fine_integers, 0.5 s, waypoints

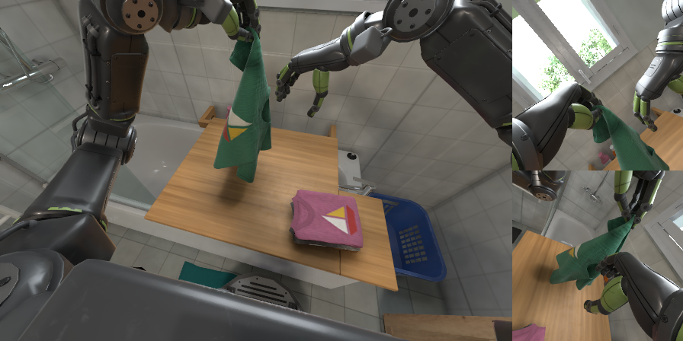R 481 5 1141, 7 13 -99, 41 90 14, 65, tips 15 6 124, 21 87 125, 4 86 125, -13 87 122, -27 89 109. L 506 118 1251, 56 -23 -79, -73 31 -61, 0, tips 16 -52 120, 23 -58 127, 3 -53 125, -12 -47 122, -28 -50 110. Base. Head 12 52. Camera 97 16 1369, 60 13 -79, 21 -98 0
48059,464,114147,6609,30219,2150,6536,1477,646,12423,2095,8716,12550,404,8649,12497,-1259,8680,12193,-2714,8880,10905,50613,11751,125063,-14859,22288,-7555,0,1601,-5165,11965,2275,-5841,12686,267,-5266,12533,-1212,-4725,12178,-2756,-4950,10965,0,0,0,2107,9071

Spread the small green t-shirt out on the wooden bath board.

48053,467,114169,6606,30217,2158,6455,1472,731,12416,2101,8721,12558,425,8600,12517,-1237,8638,12174,-2740,8936,10919,50598,11734,125040,-14861,22285,-7554,0,1995,-7367,10658,1966,-3387,11606,488,-4255,12016,-1212,-4764,12178,-2746,-4946,10965,-14,-1,-1,2115,9068
